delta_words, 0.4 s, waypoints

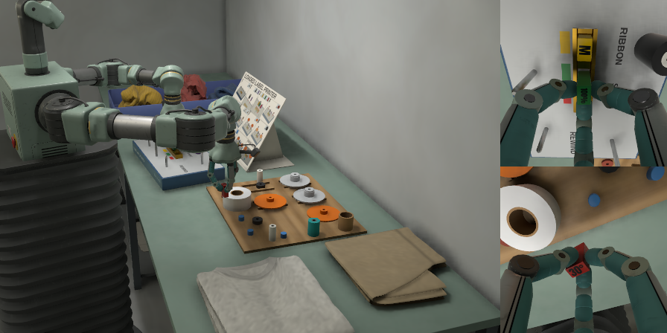R -72 753 1598, 0 100 0, -57 0 -82, 10, tips 0 -15 147, 10 5 146, -12 7 147. L -276 764 2013, -2 100 4, 55 -2 83, 10, tips 0 15 146, 12 -7 147, -10 -5 146. Base. Camera 866, 0 40 92, 100 0 0

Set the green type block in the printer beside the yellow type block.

R right 0 tipaway 0 close 10t500509496i498498499m508491494 L down 17 tipaway 0 close 10t500490496i490510493m504503498 B500500500
